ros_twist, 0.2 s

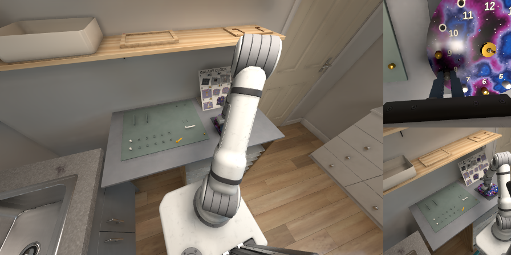R 424 -270 48, 0 -1 -100, -8 -100 1, 12. Base. Head -21 50. Camera -4 122 705, 60 -23 -76, -36 -93 0

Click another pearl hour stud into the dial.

twist: {linear: {x: 0.001, y: -0.012, z: -0.006}, angular: {x: 0.00, y: 0.00, z: 0.00}}
gripper: {position: 0.000}
cmd_vel: {linear: {x: 0.000, y: 0.000}, angular: {z: 0.00}}
head: {pan: 0.00, tilt: 0.00}
